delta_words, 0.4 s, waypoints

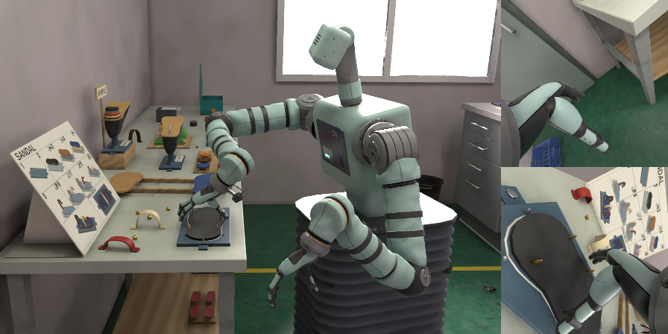R -128 524 1330, 0 95 33, -100 2 -5, 81, tips 12 -25 95, 18 103 96, 3 103 97. L 101 561 976, 12 99 3, 96 -13 26, 81, tips 13 10 103, 18 -89 104, 3 -90 105. Base. Camera 548, 0 27 96, 100 -1 0

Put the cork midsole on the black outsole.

R up 5 tipaway 0t500501500i500501499m500500500 L right 0
